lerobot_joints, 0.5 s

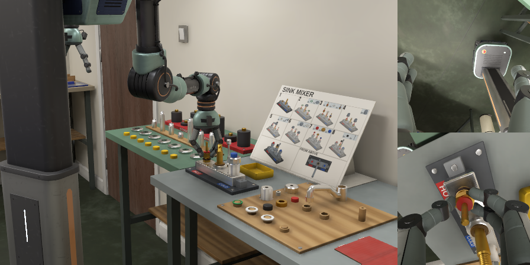R joints 0 -4 88 -5 -87 46, 418 -210 68, 0 0 -100, 70 -72 1, 15, tips 0 -17 145, 12 15 146, -12 16 146. L joints -43 141 119 -70 30 -52, 412 362 322, 0 0 -100, 0 -100 0, 126, tips 0 75 145, 12 -74 147, -12 -74 147. Torso joints 944. Base. Camera -973 -981 531, 84 48 -24, 50 -87 0
{"right_j1.pos": 0.2, "right_j2.pos": -4.5, "right_j3.pos": 87.5, "right_j4.pos": -4.7, "right_j5.pos": -87.4, "right_j6.pos": 46.0, "right_grip.pos": 12, "right_thumb_x.pos": 0.0, "right_thumb_y.pos": -17.2, "right_thumb_z.pos": 145.0, "right_index_x.pos": 11.5, "right_index_y.pos": 14.8, "right_index_z.pos": 145.9, "right_middle_x.pos": -11.5, "right_middle_y.pos": 15.9, "right_middle_z.pos": 146.1, "left_j1.pos": -42.9, "left_j2.pos": 140.8, "left_j3.pos": 118.6, "left_j4.pos": -69.6, "left_j5.pos": 29.7, "left_j6.pos": -52.2, "left_grip.pos": 100, "left_thumb_x.pos": 0.0, "left_thumb_y.pos": 75.2, "left_thumb_z.pos": 145.4, "left_index_x.pos": 11.5, "left_index_y.pos": -74.1, "left_index_z.pos": 146.5, "left_middle_x.pos": -11.5, "left_middle_y.pos": -74.1, "left_middle_z.pos": 146.5, "t1.pos": 943.8, "forward.pos": 0.0, "left.pos": 0.0, "turn_left.pos": 0.0}

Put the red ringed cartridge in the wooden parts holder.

{"right_j1.pos": 0.0, "right_j2.pos": -4.1, "right_j3.pos": 87.9, "right_j4.pos": -4.1, "right_j5.pos": -87.6, "right_j6.pos": -14.6, "right_grip.pos": 1, "right_thumb_x.pos": 0.0, "right_thumb_y.pos": 8.5, "right_thumb_z.pos": 132.5, "right_index_x.pos": 11.5, "right_index_y.pos": -4.3, "right_index_z.pos": 137.9, "right_middle_x.pos": -11.5, "right_middle_y.pos": -3.7, "right_middle_z.pos": 137.6, "left_j1.pos": -42.9, "left_j2.pos": 140.7, "left_j3.pos": 118.7, "left_j4.pos": -69.8, "left_j5.pos": 29.7, "left_j6.pos": -52.0, "left_grip.pos": 100, "left_thumb_x.pos": 0.0, "left_thumb_y.pos": 75.2, "left_thumb_z.pos": 145.4, "left_index_x.pos": 11.5, "left_index_y.pos": -74.1, "left_index_z.pos": 146.5, "left_middle_x.pos": -11.5, "left_middle_y.pos": -74.1, "left_middle_z.pos": 146.5, "t1.pos": 944.0, "forward.pos": -0.1, "left.pos": -0.2, "turn_left.pos": 0.0}
